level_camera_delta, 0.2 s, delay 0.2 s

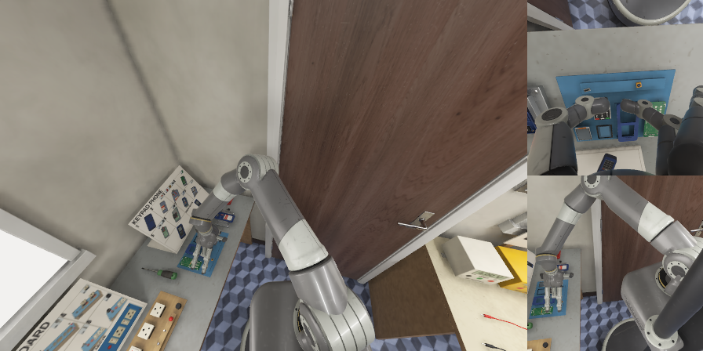R -273 946 392, -1 100 -4, -35 -4 -93, 16, tips 0 -21 158, 30 125 157, 0 18 160, -30 125 157. Base. Camera 1000, 0 71 70, 100 0 0

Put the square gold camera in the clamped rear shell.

R499514459499471500501t500500500i500500500m500500499r500500500 B500500500
